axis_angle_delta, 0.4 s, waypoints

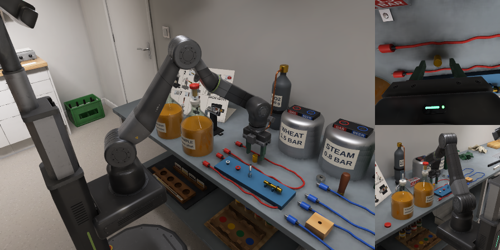R 558 -258 41, 0 0 -100, 5 -100 0, 61. Base. Camera -176 -815 714, 49 72 -49, 80 -60 -7

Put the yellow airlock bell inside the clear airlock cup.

position: 0.0 0.0 0.0; gripper: 2.1
base: -0.1 0.1 0.0
